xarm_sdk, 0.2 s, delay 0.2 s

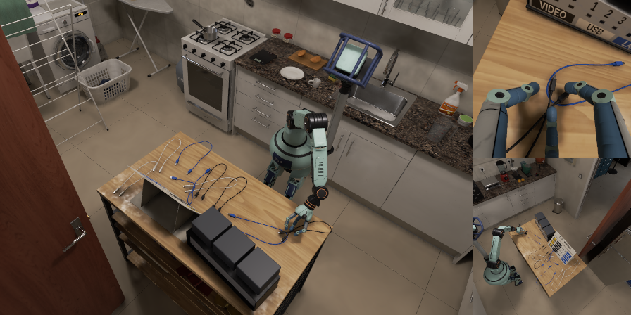R 530 346 67, 68 -10 -73, -26 -96 -10, 46, tips 0 -31 146, 27 16 147, -27 15 147. Base. Camera 1502 632 1574, -57 -40 -72, -62 78 6
arm.set_servo_cartesian([530.4, 345.5, 67.2, -172.0, -42.8, -20.4])
arm.set_gripper_position(276)
arm.move_thumb(0.0, -31.0, 146.4)
arm.move_index(26.7, 15.6, 146.8)
arm.move_middle(-27.5, 15.2, 147.1)
base.move(0.0, 0.0, 0.0)

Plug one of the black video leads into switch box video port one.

arm.set_servo_cartesian([525.6, 346.7, 63.4, -174.9, -45.1, -35.3])
arm.set_gripper_position(278)
arm.move_thumb(0.0, -31.8, 146.3)
arm.move_index(26.2, 16.0, 147.0)
arm.move_middle(-27.6, 15.1, 147.2)
base.move(-0.1, -0.1, 0.0)
